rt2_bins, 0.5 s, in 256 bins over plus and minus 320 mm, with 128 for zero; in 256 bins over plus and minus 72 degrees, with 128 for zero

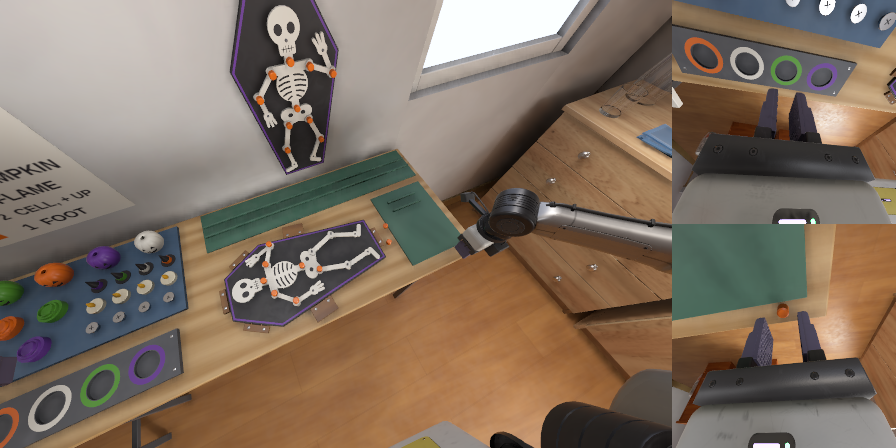R 333 -433 34, 0 0 -100, 9 -100 0, 33. L 358 481 179, 0 0 -100, 9 -100 0, 18. Camera 222 -21 584, 46 -16 -87, -32 -95 0

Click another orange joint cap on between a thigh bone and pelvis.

0 128 128 122 128 128 128 190 128 128 128 128 128 128 207
